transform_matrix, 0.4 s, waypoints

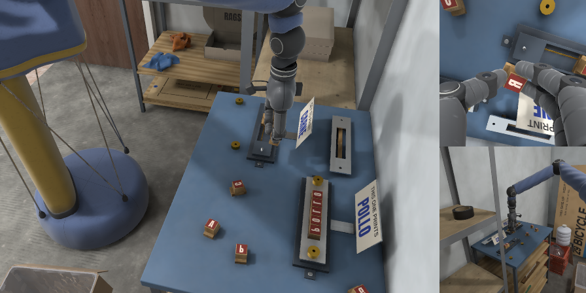R 498 -782 113, -1 -1 -100, 48 87 -1, 13, tips 0 -19 176, 15 12 176, -15 22 179. Base. Camera 34 -1345 761, 33 63 -70, 88 -47 -1
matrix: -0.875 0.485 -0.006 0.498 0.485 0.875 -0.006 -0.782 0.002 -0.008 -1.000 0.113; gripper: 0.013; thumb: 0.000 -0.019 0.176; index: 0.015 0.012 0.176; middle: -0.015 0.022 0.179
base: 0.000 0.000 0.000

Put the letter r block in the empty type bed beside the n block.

matrix: -0.956 -0.292 0.007 0.519 -0.292 0.956 0.002 -0.744 -0.007 0.000 -1.000 0.113; gripper: 0.000; thumb: 0.000 -0.008 0.172; index: 0.015 0.010 0.175; middle: -0.015 0.008 0.174
